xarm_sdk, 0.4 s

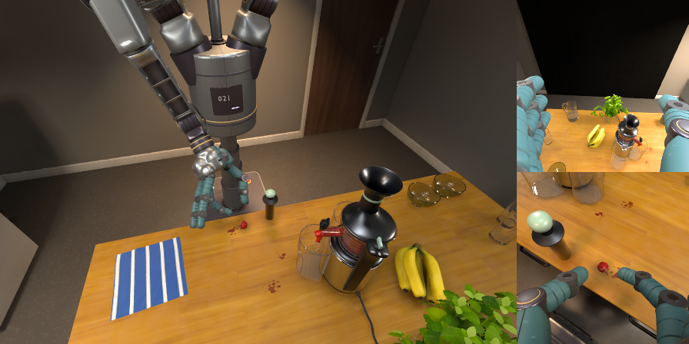R 644 -62 103, 60 33 -73, 52 -85 4, 53, tips 0 -42 232, 37 164 207, 0 40 234, -37 164 207. L 646 454 818, 97 -1 -24, 0 -100 5, 202, tips 0 120 232, 37 -117 234, 0 -117 234, -37 -117 234. Camera 1251 -122 804, -72 18 -67, 25 97 -1
right.set_servo_cartesian([644.4, -62.4, 102.7, 176.8, -42.7, 33.3])
right.set_gripper_position(224)
right.move_thumb(0.0, -41.7, 231.8)
right.move_index(36.8, 163.5, 206.6)
right.move_middle(0.0, 39.8, 234.1)
right.move_ring(-36.8, 163.5, 206.6)
left.set_servo_cartesian([646.2, 454.4, 817.6, 168.3, -75.7, 11.5])
left.set_gripper_position(850)
left.move_thumb(0.0, 119.6, 231.8)
left.move_index(36.8, -116.9, 234.5)
left.move_middle(0.0, -116.9, 234.5)
left.move_ring(-36.8, -116.9, 234.5)

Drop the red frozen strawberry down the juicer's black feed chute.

right.set_servo_cartesian([665.3, -52.7, 52.9, 176.8, -42.6, 32.8])
right.set_gripper_position(194)
right.move_thumb(0.0, -37.3, 230.7)
right.move_index(36.9, 160.6, 209.6)
right.move_middle(0.0, 33.8, 233.0)
right.move_ring(-36.9, 160.6, 209.6)
left.set_servo_cartesian([646.1, 454.4, 817.7, 168.5, -75.8, 11.3])
